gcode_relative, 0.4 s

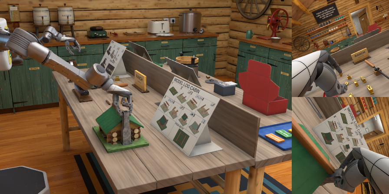R 611 -732 170, 4 -40 -91, 100 1 4, 12, tips 15 31 134, 17 68 135, 7 49 67, -11 46 60. L 582 349 274, 33 -24 -91, -94 -5 -33, 20, tips 14 -25 134, 17 -76 135, 7 -47 80, -11 -44 71. Base. Camera 168 -2076 729, 36 88 -32, 93 -38 0

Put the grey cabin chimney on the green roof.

T1 G91 G1 X-0.3 Y-0.6 Z11.8 A0.0 B0.0 C0.0 S14.3
T1 M100 (thumb) -0.3 -2.0 0.2
T1 M100 (index) 0.0 2.6 0.3
T2 G91 G1 X0.0 Y0.0 Z0.0 A0.0 B0.0 C0.0 S20.0
